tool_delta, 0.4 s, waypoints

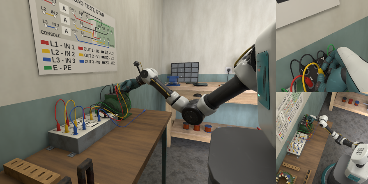R -120 137 843, -75 60 -27, -37 -5 93, 2, tips 18 34 106, 18 59 107, 6 44 70, -10 40 62, -21 40 56. Base. Camera 306, 0 17 99, 100 2 0

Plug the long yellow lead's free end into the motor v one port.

R515499491504481503502t499500500i500502500m500499504r500500502l500499503 B500500500
